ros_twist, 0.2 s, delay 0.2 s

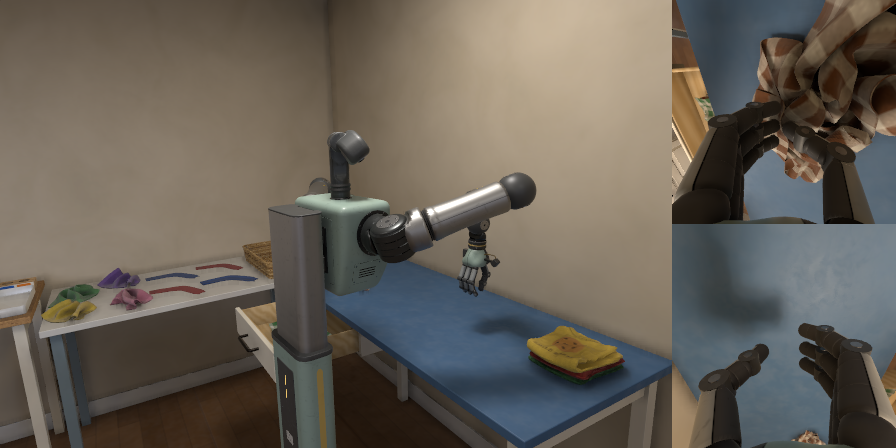R 497 -149 1002, 0 2 -100, -100 0 0, 35, tips 0 -27 145, 23 25 147, 0 26 147, -23 25 146. L 421 565 903, -35 8 -93, 91 -20 -36, 1, tips 0 7 140, 23 -12 145, 0 -12 145, -23 -12 144. Base. Camera -656 -1152 1559, 50 84 -21, 85 -52 -5

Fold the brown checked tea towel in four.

right_twist: {linear: {x: 0.000, y: 0.000, z: 0.000}, angular: {x: 0.00, y: 0.00, z: 0.00}}
right_gripper: {position: 0.035}
right_thumb: {thumb_x: 0.000, thumb_y: 0.000, thumb_z: 0.000}
right_index: {index_x: 0.000, index_y: 0.000, index_z: 0.000}
right_middle: {middle_x: 0.000, middle_y: 0.000, middle_z: 0.000}
right_ring: {ring_x: 0.000, ring_y: 0.000, ring_z: 0.000}
left_twist: {linear: {x: -0.001, y: 0.000, z: -0.002}, angular: {x: 0.00, y: 0.00, z: 0.00}}
left_gripper: {position: 0.010}
left_thumb: {thumb_x: 0.000, thumb_y: 0.022, thumb_z: 0.009}
left_index: {index_x: 0.000, index_y: -0.007, index_z: 0.003}
left_middle: {middle_x: 0.000, middle_y: -0.009, middle_z: 0.002}
left_ring: {ring_x: 0.000, ring_y: -0.010, ring_z: 0.001}
cmd_vel: {linear: {x: 0.000, y: 0.000}, angular: {z: 0.00}}
